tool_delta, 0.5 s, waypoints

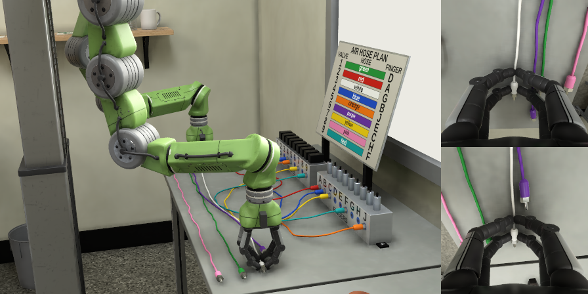R 71 616 1180, 1 100 -1, 99 -1 10, 0, tips 18 -8 144, 18 6 143, -18 11 145, -18 -12 145. L -90 616 1892, 0 100 1, -99 0 -14, 0, tips 19 7 144, 18 -6 143, -18 -11 145, -18 11 145. Base. Camera 1429, -1 28 96, 100 4 0

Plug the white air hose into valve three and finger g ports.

R504505474501500492500t500516491i500477486m500470483r500530484 L502494473499500507500t500484491i500523486m500528484r500471484 B500500500
